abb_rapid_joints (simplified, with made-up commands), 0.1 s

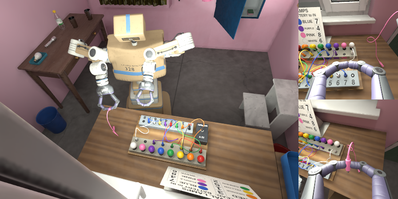R joints 147 10 -112 75 -68 21 -110, 558 -124 261, 58 11 -80, 2 -99 -12, 5, tips 0 -11 129, 0 10 129. L joints 142 11 -104 113 -66 -18 -91, 513 53 212, 81 -22 -55, -26 -97 1, 0, tips 0 8 130, 0 -5 131. Torso joints 304. Base. Camera 1097 163 1048, -60 -7 -80, 1 99 -10
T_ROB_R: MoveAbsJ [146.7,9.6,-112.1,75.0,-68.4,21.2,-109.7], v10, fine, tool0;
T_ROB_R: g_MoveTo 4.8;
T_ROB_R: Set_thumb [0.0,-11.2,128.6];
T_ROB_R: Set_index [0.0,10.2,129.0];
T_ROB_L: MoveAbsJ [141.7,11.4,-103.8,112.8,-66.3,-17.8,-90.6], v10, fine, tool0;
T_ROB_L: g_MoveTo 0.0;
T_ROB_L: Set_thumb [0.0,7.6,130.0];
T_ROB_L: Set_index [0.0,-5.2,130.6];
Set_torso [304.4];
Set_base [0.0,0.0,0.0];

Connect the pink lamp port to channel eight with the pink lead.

T_ROB_R: MoveAbsJ [152.2,10.2,-108.9,78.6,-66.8,12.5,-105.4], v400, fine, tool0;
T_ROB_R: g_MoveTo 0.1;
T_ROB_R: Set_thumb [0.0,4.6,117.4];
T_ROB_R: Set_index [0.0,-14.2,110.2];
T_ROB_L: MoveAbsJ [145.2,6.5,-100.3,111.1,-69.6,-13.4,-86.1], v300, fine, tool0;
T_ROB_L: Set_thumb [0.0,6.0,128.5];
T_ROB_L: Set_index [0.0,-1.2,128.6];
Set_base [0.2,-0.1,0.0];
